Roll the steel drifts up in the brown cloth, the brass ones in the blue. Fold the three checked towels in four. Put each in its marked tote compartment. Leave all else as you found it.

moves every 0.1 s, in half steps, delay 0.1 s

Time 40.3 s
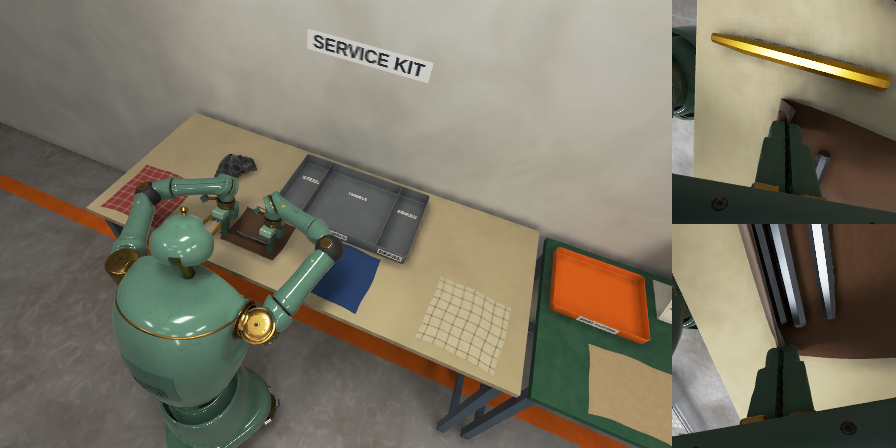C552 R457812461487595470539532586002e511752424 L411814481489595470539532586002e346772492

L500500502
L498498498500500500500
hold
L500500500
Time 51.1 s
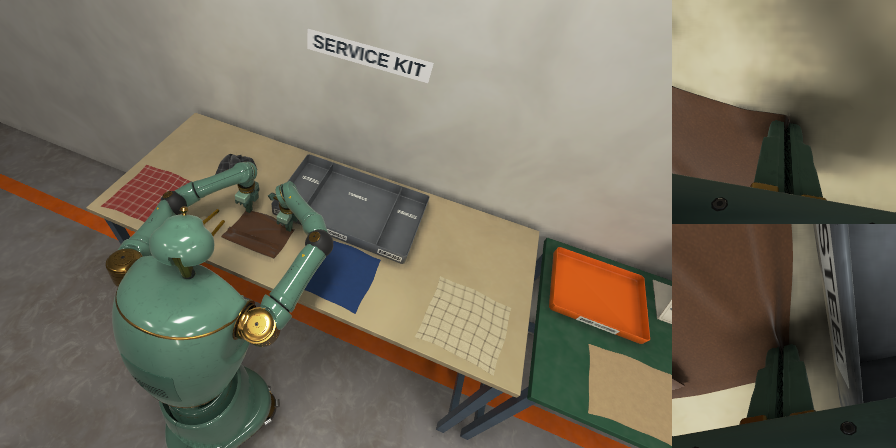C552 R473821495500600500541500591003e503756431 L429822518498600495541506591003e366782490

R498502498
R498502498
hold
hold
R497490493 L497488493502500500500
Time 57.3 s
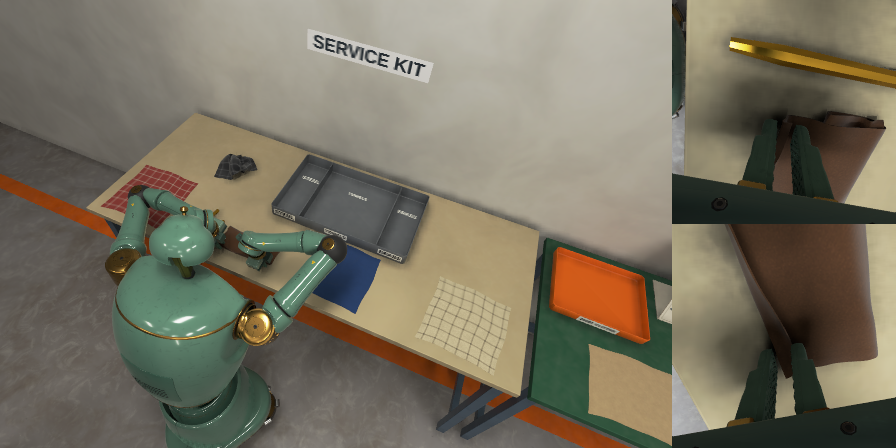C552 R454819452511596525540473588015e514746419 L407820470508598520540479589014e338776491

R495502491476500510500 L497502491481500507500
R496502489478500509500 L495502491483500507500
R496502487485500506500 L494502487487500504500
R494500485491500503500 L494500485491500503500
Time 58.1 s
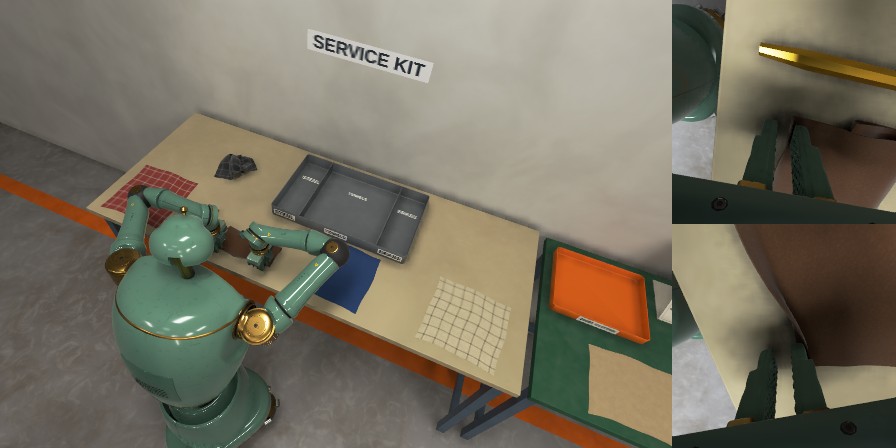C552 R452820447501600502541497591015e516750419 L405821465501600502541498591014e338776491

R493478493498500502500 L491478493e496488499
R495460503 L490460498e492476499
R496452512 L487454504
R496456514498500500512 L485454506500498500504
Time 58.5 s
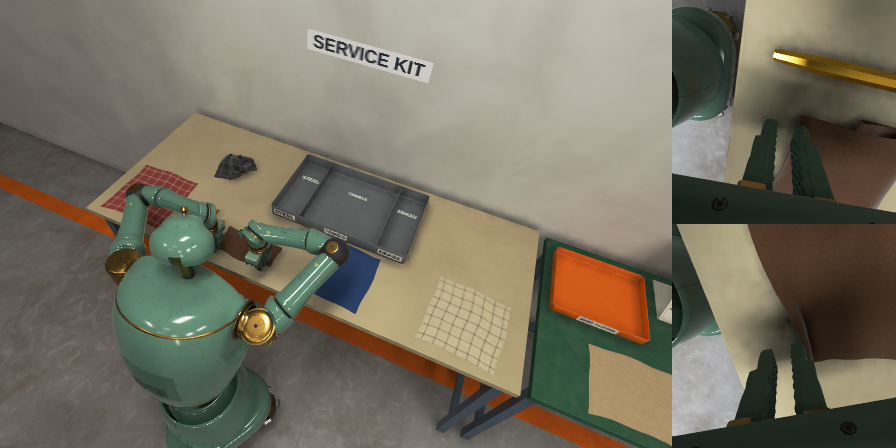C552 R450815446500600501541500591015e515748418 L403816464501600500541500591014e337773491

R488470522 L479466515500484500500
R483486532500500500511 L474480526500472502505
R478492539 L471488532500466502500
R478494539502500500512 L471488532500464500504
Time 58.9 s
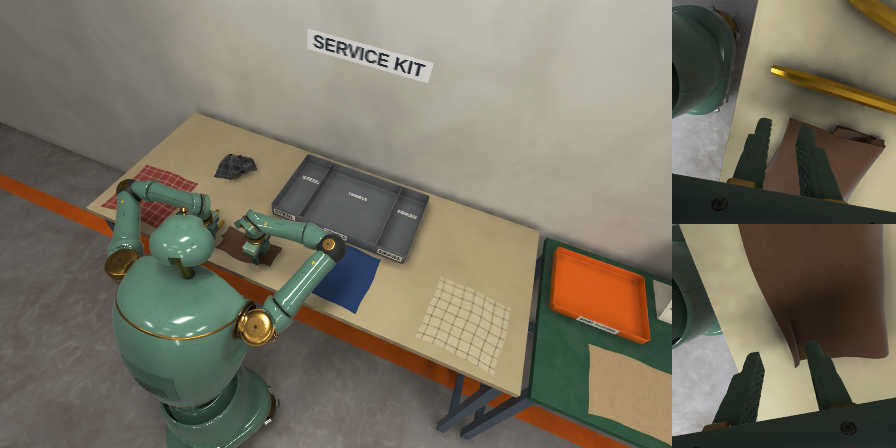C552 R448809451500600500541500591038e512744420 L399809467500600500531500595023e331766489

R480494537 L471486530500464500500
R480494537500500500512 L471486530500464500504
R480492539 L473486530500464500500
R478492539502500500512 L471486532500464500505
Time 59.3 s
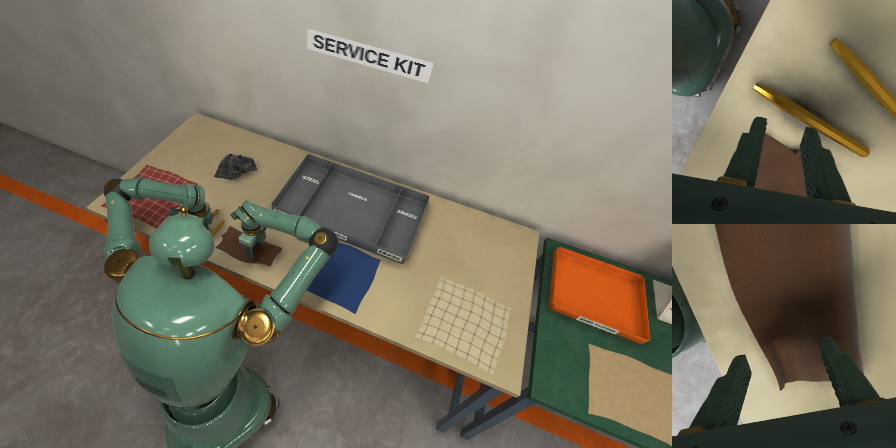C552 R443808459500600499541501591062e506744425 L393806474500600500504500600031e322763486

R478492537 L471486532502464500500
R478494537502500500512 L471486530502464500504
R480494539 L471486530500464500500
R480494535 L473488528500468500500
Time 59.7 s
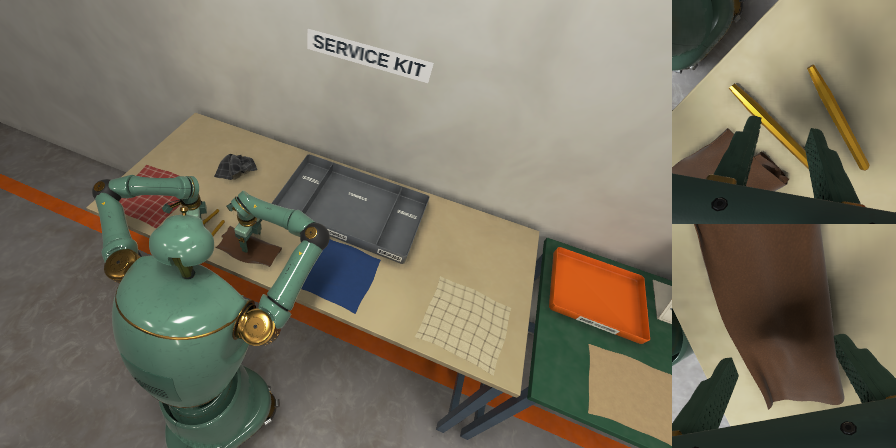C552 R439806468500600500541500591086e499744429 L387804482500600500476500597040e315761482

R487494520 L483492518500480500500
hold
hold
hold
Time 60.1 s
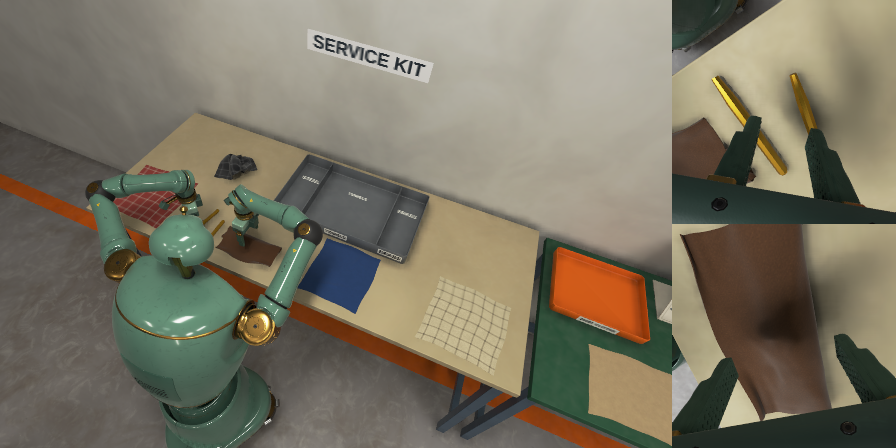C552 R436805473500600500541500591086e494744432 L383802486501600499461501592040e312760480

R500500500
hold
R500508500500500498495
R500526502
R499538506500500500492
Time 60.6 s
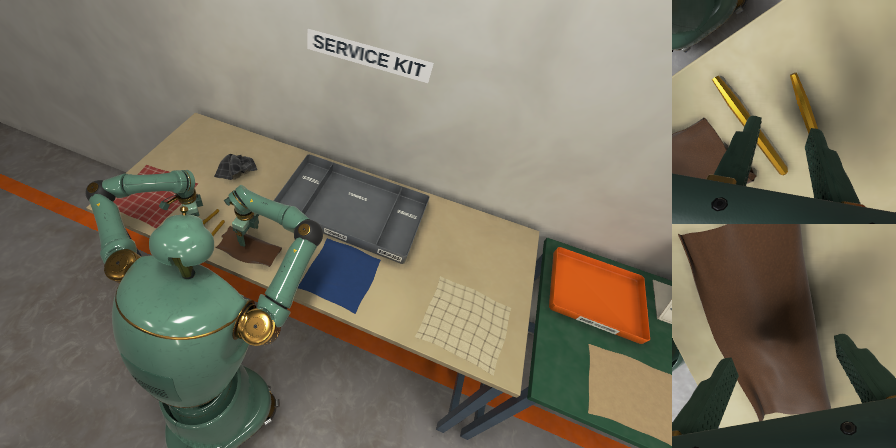C552 R436806473500600500541500591084e494744432 L383802486500600500461501592040e312760480

R501542506
R501536504
R500524502
R500516500
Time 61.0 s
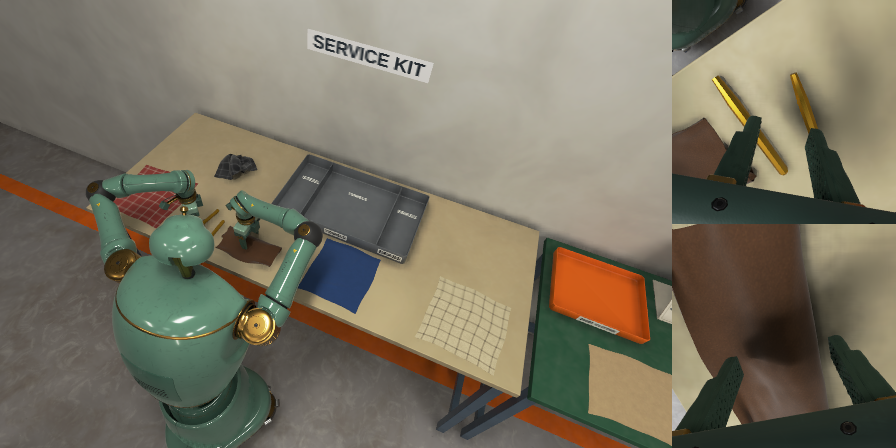C552 R436815475500600500541500591076e494749434 L383802486500600500461501592040e312760480

R500514498
R500516498
R500516498
R498512498
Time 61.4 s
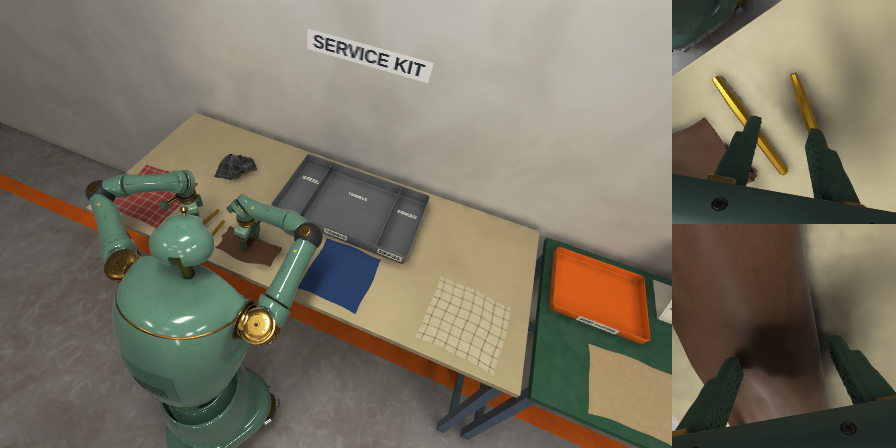C552 R436818475500600500541500591076e494751435 L383802486500600500461501592040e312760480

hold
hold
hold
R502498500500500500493
hold
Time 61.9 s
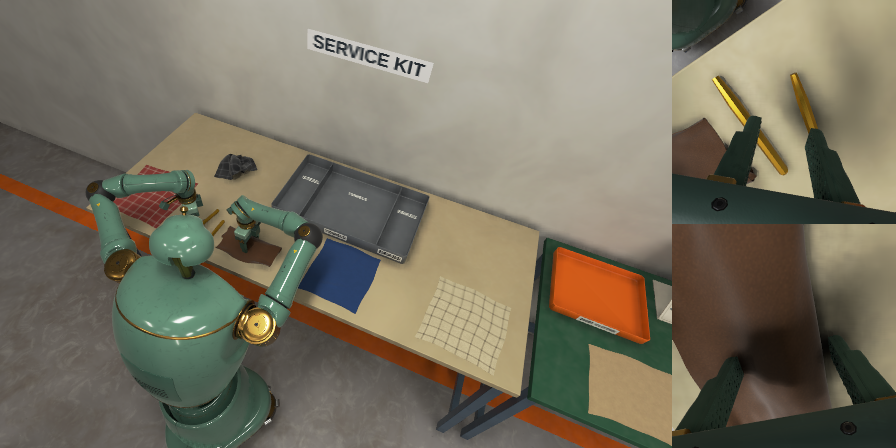C552 R436820475500600500541500591076e494752435 L383802486500600500461501592040e312760480

R502498502500500500492
hold
R500500500500500500493
R500500500
